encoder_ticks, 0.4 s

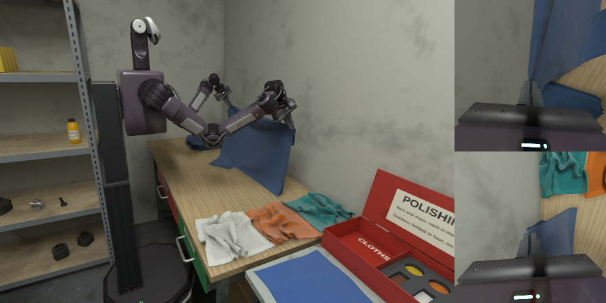R joints 49 -6 33 92 -50 -106 -72, 655 -338 1185, 58 0 -82, -82 0 -58, 4. L joints 47 -7 27 93 -47 -105 -70, 659 299 1185, 58 0 -82, -82 1 -58, 4. Torso joints 821. Base. Camera -101 -1163 1441, 43 84 -34, 89 -45 3
2609,1982,2425,3091,1478,841,1224,4,2582,1971,2350,3108,1513,850,1257,4,821,0,0,2048

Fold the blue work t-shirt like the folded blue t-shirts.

2676,2015,2391,3048,1498,877,1242,0,2653,1999,2323,3065,1530,884,1268,0,821,0,0,2048
